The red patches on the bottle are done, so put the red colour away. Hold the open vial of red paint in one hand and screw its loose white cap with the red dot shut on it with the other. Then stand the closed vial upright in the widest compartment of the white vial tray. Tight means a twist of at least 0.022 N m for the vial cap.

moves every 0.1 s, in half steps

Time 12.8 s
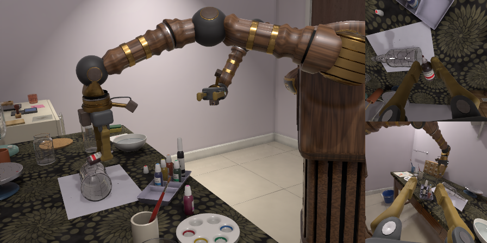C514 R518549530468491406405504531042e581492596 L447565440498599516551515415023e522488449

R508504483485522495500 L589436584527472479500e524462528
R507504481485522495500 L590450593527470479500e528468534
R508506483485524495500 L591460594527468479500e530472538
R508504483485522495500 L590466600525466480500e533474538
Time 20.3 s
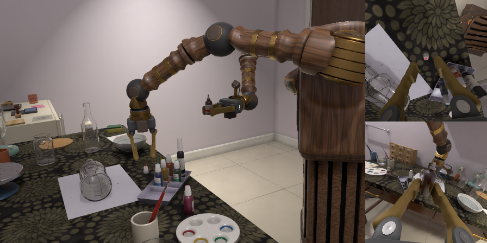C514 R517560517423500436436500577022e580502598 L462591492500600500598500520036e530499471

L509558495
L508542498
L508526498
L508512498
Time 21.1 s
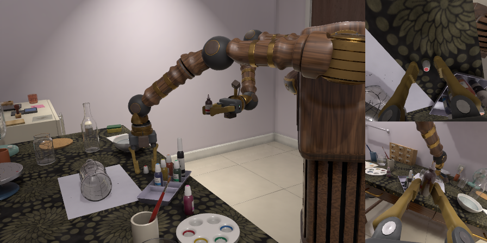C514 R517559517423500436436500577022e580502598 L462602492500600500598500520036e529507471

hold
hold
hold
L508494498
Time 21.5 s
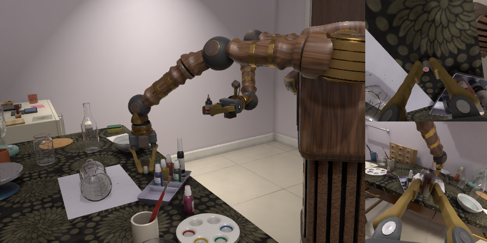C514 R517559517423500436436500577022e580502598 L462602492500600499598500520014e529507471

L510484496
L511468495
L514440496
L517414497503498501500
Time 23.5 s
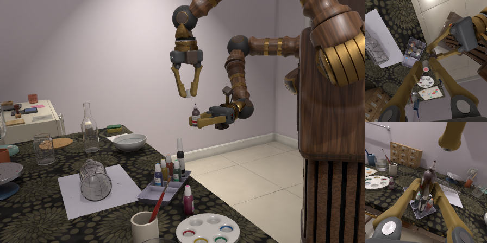C514 R504559480423502437437499577022e558507568 L502539482498600500593502536014e571446463

L531508493
hold
hold
hold
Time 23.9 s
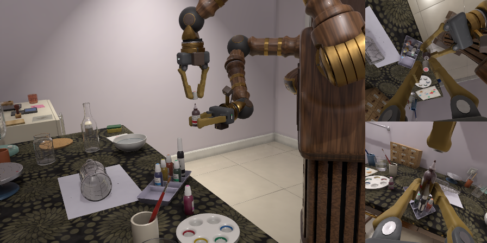C514 R504559480423502437437499577022e558507568 L506540481499600500593501536014e574445463

R503498498500500500490 L507512500510500505500
L510526501519500512500
L512532497524500516500
L510528496522500517500
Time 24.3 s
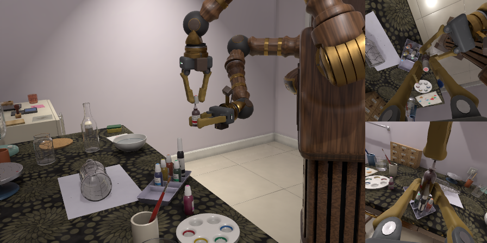C514 R504559480423502437437499577022e558507568 L507543482495600506593502536014e573444459

L507522496515500512500
L504518500507504507500
L503514501500522504500
L502510503494546506500
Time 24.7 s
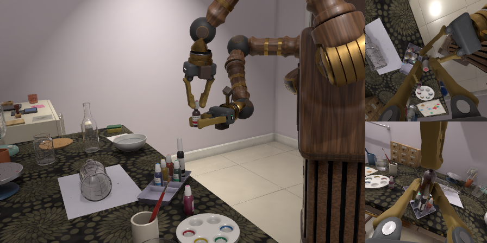C514 R505560480423502437437499577022e558507568 L507547481488598515594507533014e572442455

L502510503490572511500e452518502
L499510506490590513500e454522509
L500510507487600513500e455524514
L500510507487602513500e456526520
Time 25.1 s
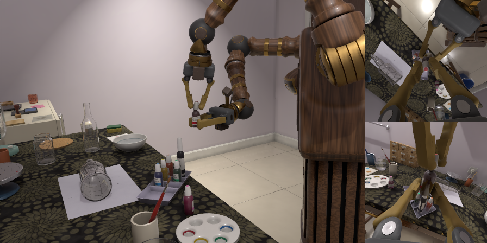C514 R504560481422502437437500578022e558507569 L506548482488598515599513493014e570442453

L499510506487604513500e457526522
L500512504487604513500e457526522
L500512504486606511500e456526520
L500512504484608512500e457526517
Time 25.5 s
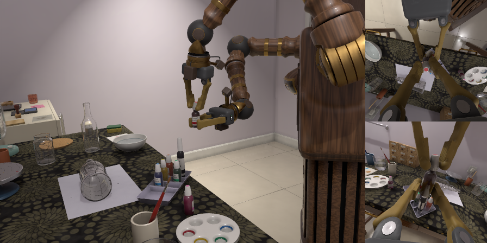C514 R504561481422503438438501578021e558507569 L506549483489598514570517431014e569443454

L500510504487610513500e459526521
L502510503487610513500e460526520
L501512502488610512500e460526520
L501512502488610512500e459526518
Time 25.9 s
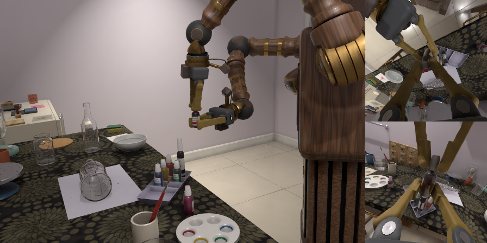C514 R504561481422503438438501578021e558507569 L505549483490599512513513402015e568443455

L501512502487612510500e458526516
L502510503487612510500e458524516
L502510503487612510500e460526520
L503508501489610509500e463524520
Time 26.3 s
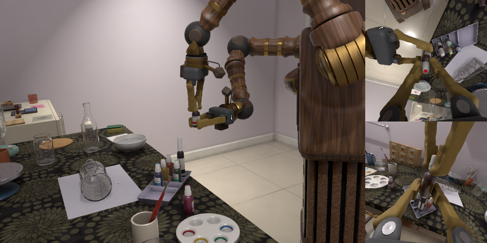C514 R504560481422502438438500578021e558507569 L505550483492599511449505414015e567444456

L505508497487612506500e462526519
L507506496484616505500e461526521
L507502493482622502500e460526520
L509500492483624499500e463526520
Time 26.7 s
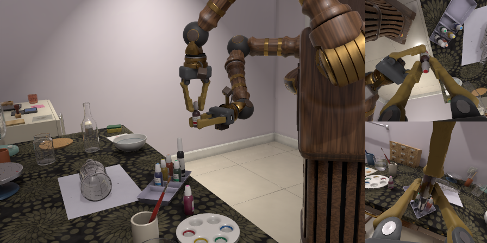C514 R504560480422502437437500578020e558507568 L506550483495600507406498465015e567445457

R503494498501498502490 L509498492485620495500e461526517
R504498500500500500500 L506496491488614496500e464526518
L506494494491610496500e468524517
L506496494494608499500e469522514
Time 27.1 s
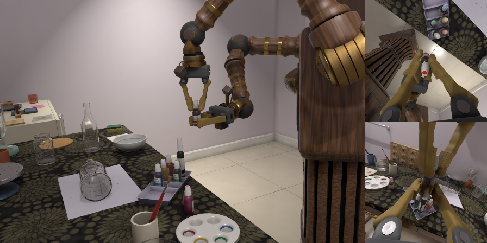C514 R504559480423502437437499577020e558506568 L507550482500600501406500534012e566446458

L505496497497608499500e470520512
L503496498500608500500
L503496498500606500500
L502496499502600499524
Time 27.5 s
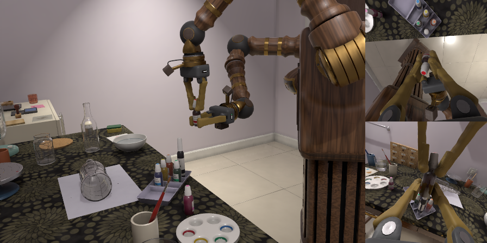C514 R504559480422502437437499578020e558506568 L507550482500600500446500584011e566446458

L503496498500570500500
L503498498500536500500
hold
R503498498 L503498501500494500500
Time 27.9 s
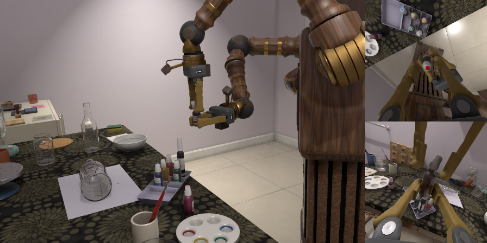C514 R504559480422502437437499578020e558506568 L507550481500600500474500597035e566446458

L503494501500452500500
L504490500500406500500
L504490500500374500500e492526540
L506492501500362500500e480522521
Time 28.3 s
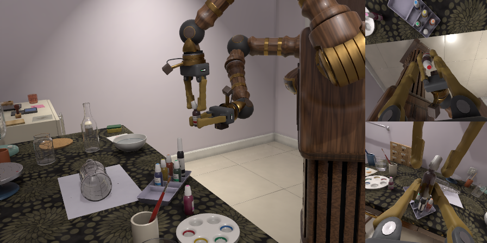C514 R504559480422502437437500578020e558506568 L507549482501600500435501576035e569447463

L503496501500360500500e472520512
L502498499500358500500e470520512
L504498500498358501500e469518510
L503498498498358501500e466518507
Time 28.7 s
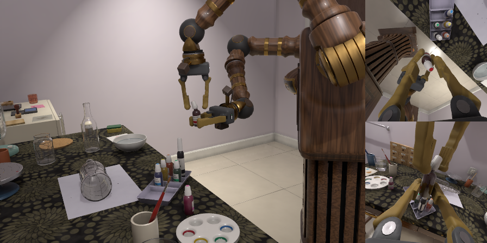C514 R504559480422502437437500578020e558506568 L507548482501600500401501512035e570447464

L503500498500358500500e465518505
L503498498500358500500e465518505
L504498500500358500500e465518505
L504498500500358500500e466518507
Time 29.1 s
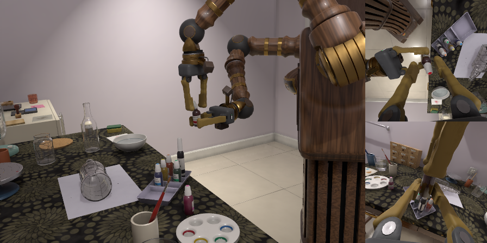C514 R504559480422502437437500578020e558506568 L507548481501600500433500425035e569447463

L504498500500358500500e466518507
L504498500498358501500e466518507
L504498500498358501500e469520510
L503498501498358501500e470520512
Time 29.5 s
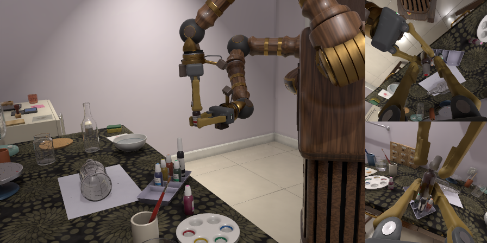C514 R504559480422502437437499578020e558506568 L507548482501600500513500401035e569447463

L503498501500358500500e470520512
L503498498500358500500e468518508
L503498498500358500500e466518507
L503498498500358500500e466518507
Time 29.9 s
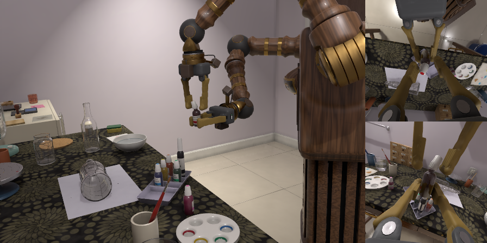C514 R504559480422502437437499578020e558506568 L507548482501600500584499445035e569447464

L504498500500358500500e466518507
L504498500500358500500e466518507
L504498500498358501500e465518505
L502498499498366501500e466518507
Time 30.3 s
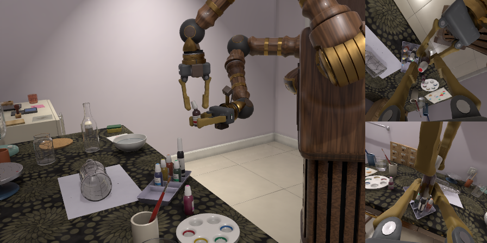C514 R504559480422502437437499578020e558506568 L507548482501600500596499527035e569447463

L503498501500406500500
L503498501500452500500
L504498500
hold
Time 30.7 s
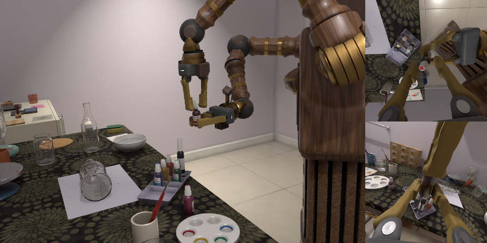C514 R504559480422502437437499578020e558506568 L507548482500600500577500564035e570447464

hold
hold
hold
L502498499498512489500e444524497
L502496499494526478500
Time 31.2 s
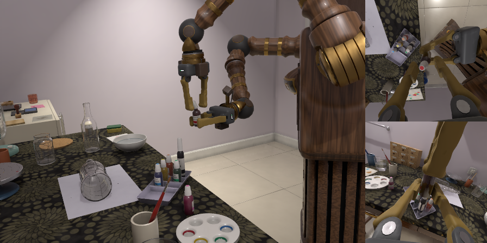C514 R505559480422502437437499578020e558507568 L507548482504600499579498561035e569447464

L499496498492538468500
L498494497489544462500
L498494497491540466500e419560517
L501494497491532475464
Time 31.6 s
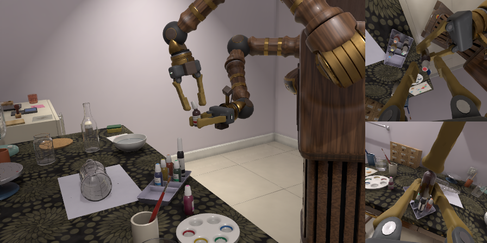C514 R504559480422502437437499578020e558506568 L506547481523597490590483541035e559452463

L502496499496518486500
hold
hold
hold
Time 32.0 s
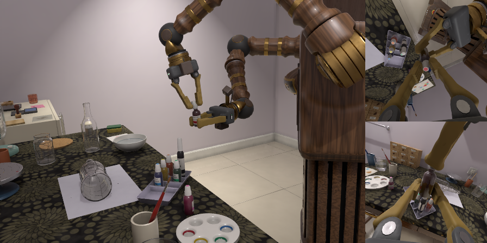C514 R504559480422502437437499578020e558506568 L506547481526596487591480536014e556455465

hold
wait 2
L506496499521496515500
L505494497542494530500
L509492495557492543500e523446427
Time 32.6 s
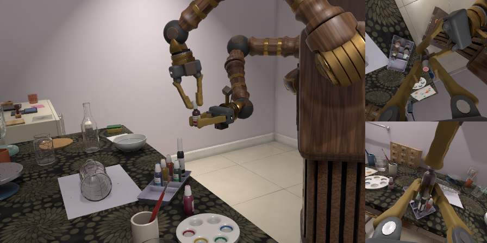C514 R504559480423502437437499577020e558507568 L506547481516599502592484535014e559450460

L509494492556492545500e517454421
L509500495539494533500e499478444
L506508499519500516500e477502474
L503510501506522510500e465518505
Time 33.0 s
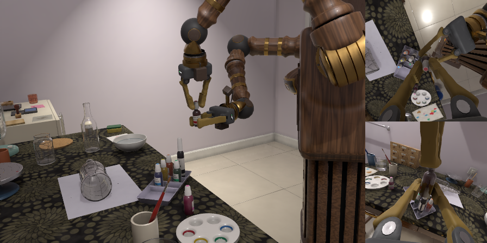C514 R504560480422502437437499578020e558507568 L506547481498597524594493535014e565442448

L502510503502546511500e463522520
L500508504501570516500e461524521
L500510507500588519500e458526519
L498510508501598521500e454528517
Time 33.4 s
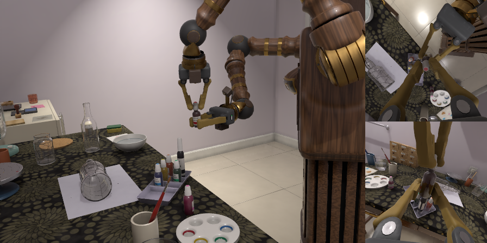C514 R504560481422502437437500578020e558507569 L506548481499597525600502493014e564443448

L500512507501600521500e455530518
L500512507501602521500e456530520
L501512506500602523500e457530522
L501512506500604523500e458528519
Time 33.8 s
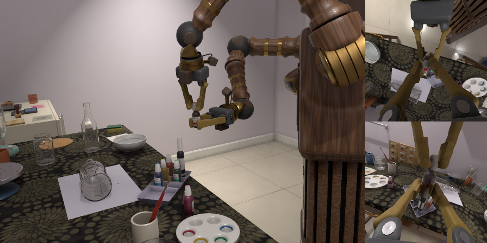C514 R504561481422503438438500578019e558507569 L505549482502597525577514438015e562444449

L500512504501606525500e458528519
L500512504501608525500e458528519
L500512504501610525500e460528520
L502512503501610525500e461528521
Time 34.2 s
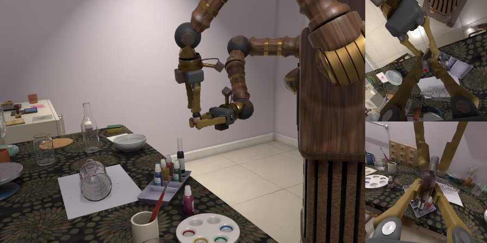C514 R504560481422503438438500578017e558507569 L505550483504597524522523405015e561444450

L503510505503610524500e464528522
L503510505503608524500e463528520
L502510503503608524500e464528518
L504510502503610524500e464528518
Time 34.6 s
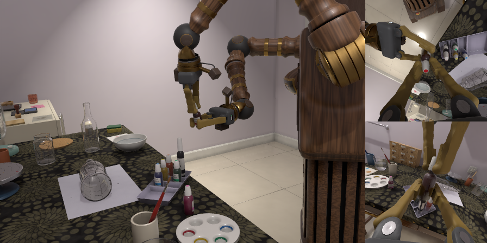C514 R504560481422503437437500578017e558507569 L505550483505597523458523412015e560445451

R503490493499498503490 L504508502502610522500e465528519
L506506499501612521500e467528523
L507504496499614517500e468528524
L507500493496618517500e469528526
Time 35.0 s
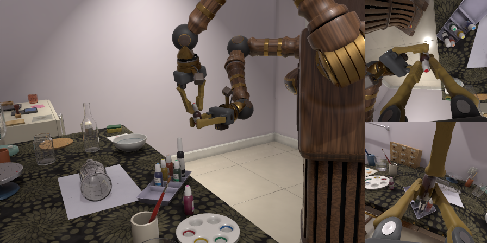C514 R504560480423502437437500578016e558507568 L505551483508598520410516459014e560446452

R503492498501500502500 L508498490496622517500e472526527
L507494489497620514500e477526531
L507494489497616511500e474526526
L504494491500610512500e474524523
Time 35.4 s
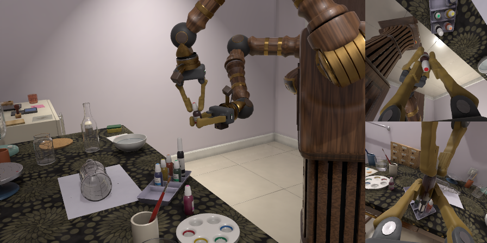C514 R504559479423502437437499577016e558506568 L506550482511599512404507527014e560447455

L503496493503608512500e475522517
L504496495507606512500e477522516
L504496495509606511500e471520506
L502496496511606510500e469518503
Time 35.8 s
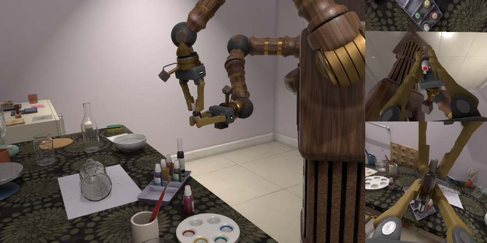C514 R504559480423502437437499577016e558506568 L506550482511599510439499579014e561447455

L502496496509600511500
R506502501 L502496496507570507500
L501496497502536503500
L501496497
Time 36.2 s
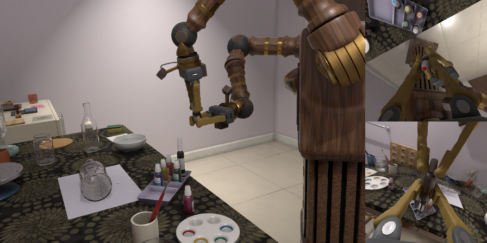C514 R504559480422502437437500578016e558506568 L506550482511599510474493596014e559446452

hold
hold
L501492497
L500490496
hold
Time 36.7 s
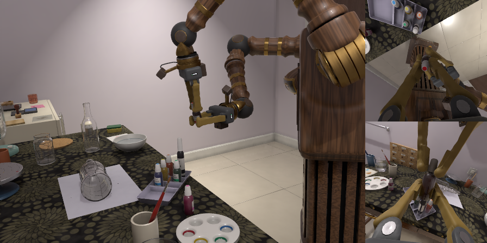C514 R504559480422501437437500578016e558506568 L506549482511599510474493596014e559446452

hold
L501492497
hold
L501492497
R503498501
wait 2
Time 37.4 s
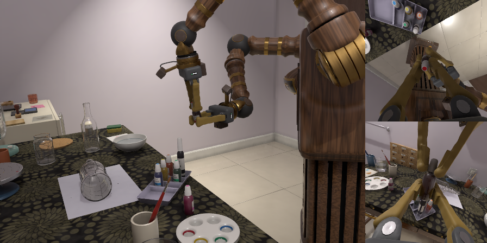C514 R504558480422501437437500578016e558506568 L506549481511599510474493596014e559446452

hold
hold
R503498501
hold
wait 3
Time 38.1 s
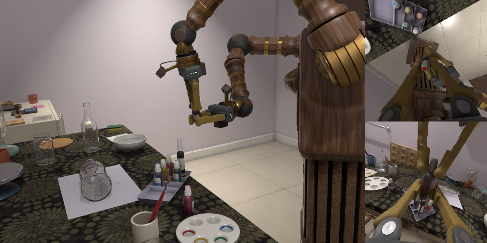C514 R504558480422502437437499578016e558505568 L506549481511599510474493596014e559446452

R504500500500500500518
hold
hold
hold
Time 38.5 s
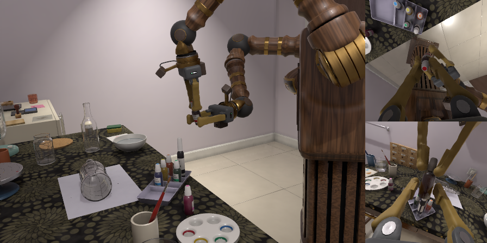C514 R504558480422502437437499578034e558506568 L506549481511599509474494596014e560446452

R507500500504500495500
R511506503513500483500
R515506505522500470500
R518504506527500464500
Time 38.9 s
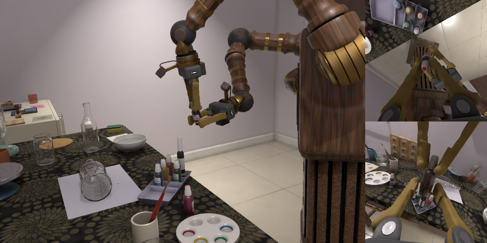C514 R505559481423515438437500578034e559500568 L506549481511599509474494596014e560446452

R518500506524500466500
hold
hold
hold
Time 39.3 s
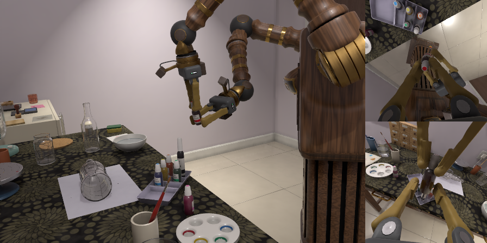C514 R507559482426530440437501578034e561488565 L506549481511599509474494596014e560446452

R503498498500500500466
hold
hold
hold
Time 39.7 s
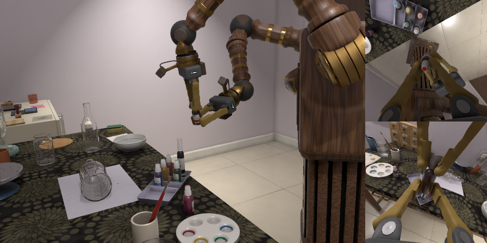C514 R507559482426530440437501578023e561488565 L506549481511599509474494596014e560446452

hold
hold
L503498498500500500522
hold
hold
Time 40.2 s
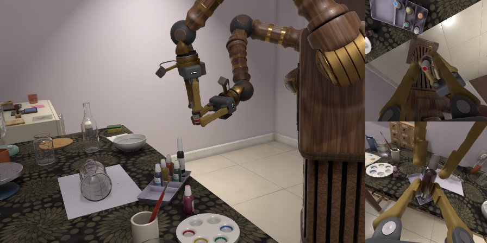C514 R507559482426530440437501578023e561488565 L506549481511599509474494596036e560446452

hold
L503498501498480497500
L503498501495436489500
L502496499492392479500
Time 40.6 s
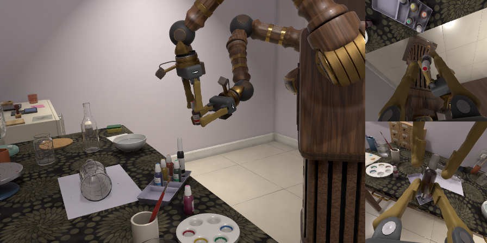C514 R507559482426530440437501578023e561488565 L506549481513599510454497589036e560447454

L502496499489368474500
L502494499485362472500
L502496499482362471500e466540537
L502496499481362469500e459534518
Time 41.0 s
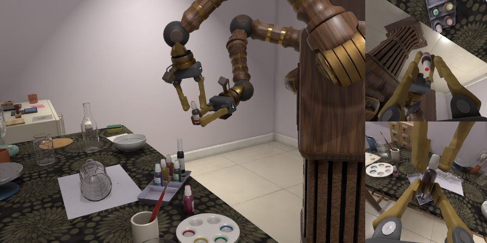C514 R507559482426530440437501578023e561488565 L506548481519597514407513535036e561450462

L502496496479364466500e452530502
L502496496475364466500e452528499
L503496498471364468500e458526500
L503496501467364473500e466524502
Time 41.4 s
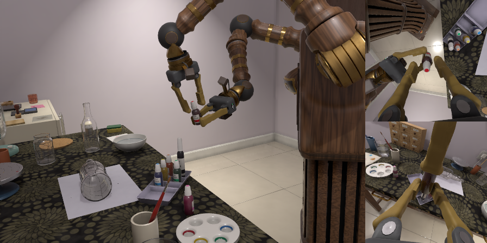C514 R507559482426530440437501578023e561488565 L505548481525595518422531445036e558451462

L504498500465364474500e470522504
L504498500465364474500e470522504
L503498498465364474500e470522504
L503498498465364474500e468520501
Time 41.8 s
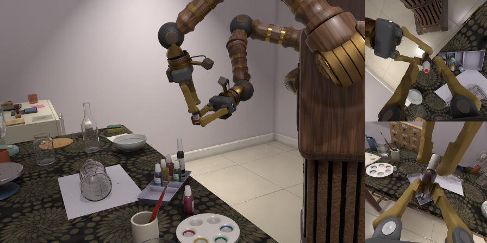C514 R507559482426530440437501578023e561488565 L505548481525595518493520402036e558451462

L503498498465364474500e468522501
L504498500465364474500e470522504
L504498500465364474500e470524509
L503498501465364474500e471524511
